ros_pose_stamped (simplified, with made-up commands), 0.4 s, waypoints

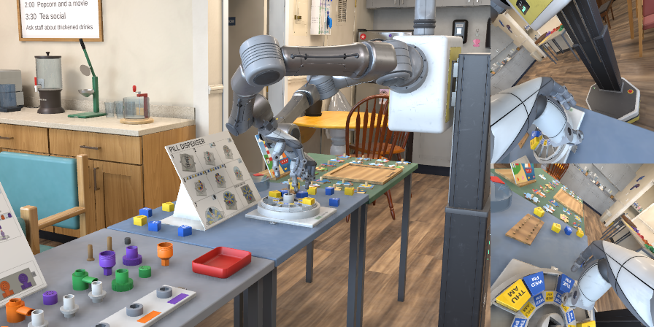R 472 -85 87, -1 0 -100, -28 -96 0, 31, tips 13 18 134, 16 82 135, 7 47 73, -11 45 64. L 406 201 201, 0 0 -100, 66 75 0, 53, tips 13 -16 134, 25 -86 136, 7 -86 136, -11 -86 131. Base. Camera -314 1921 600, 44 -88 -20, -89 -45 0
right_pose: {position: {x: 0.4721, y: -0.0846, z: 0.0866}, orientation: {x: 0.990, y: -0.142, z: -0.003, w: 0.001}}
right_gripper: {position: 0.0308}
right_thumb: {thumb_x: 0.0132, thumb_y: 0.0178, thumb_z: 0.1339}
right_index: {index_x: 0.0164, index_y: 0.0823, index_z: 0.1350}
right_middle: {middle_x: 0.0072, middle_y: 0.0473, middle_z: 0.0728}
right_ring: {ring_x: -0.0106, ring_y: 0.0446, ring_z: 0.0645}
left_pose: {position: {x: 0.4057, y: 0.2005, z: 0.2008}, orientation: {x: 0.351, y: 0.936, z: 0.001, w: 0.001}}
left_gripper: {position: 0.0533}
left_thumb: {thumb_x: 0.0129, thumb_y: -0.0162, thumb_z: 0.1341}
left_index: {index_x: 0.0248, index_y: -0.0859, index_z: 0.1356}
left_middle: {middle_x: 0.0067, middle_y: -0.0856, middle_z: 0.1357}
left_ring: {ring_x: -0.0112, ring_y: -0.0864, ring_z: 0.1314}
base: {forward: 0.0000, left: 0.0000, turn_left: 0.000}

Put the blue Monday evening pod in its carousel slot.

right_pose: {position: {x: 0.4820, y: -0.1943, z: 0.1966}, orientation: {x: 0.947, y: -0.320, z: 0.000, w: 0.002}}
right_gripper: {position: 0.0345}
right_thumb: {thumb_x: 0.0130, thumb_y: 0.0149, thumb_z: 0.1340}
right_index: {index_x: 0.0164, index_y: 0.0862, index_z: 0.1350}
right_middle: {middle_x: 0.0070, middle_y: 0.0474, middle_z: 0.0800}
right_ring: {ring_x: -0.0105, ring_y: 0.0436, ring_z: 0.0705}
left_pose: {position: {x: 0.4056, y: 0.2000, z: 0.2010}, orientation: {x: 0.351, y: 0.936, z: 0.001, w: 0.001}}
left_gripper: {position: 0.0535}
left_thumb: {thumb_x: 0.0133, thumb_y: -0.0165, thumb_z: 0.1341}
left_index: {index_x: 0.0248, index_y: -0.0856, index_z: 0.1356}
left_middle: {middle_x: 0.0067, middle_y: -0.0854, middle_z: 0.1356}
left_ring: {ring_x: -0.0111, ring_y: -0.0865, ring_z: 0.1314}
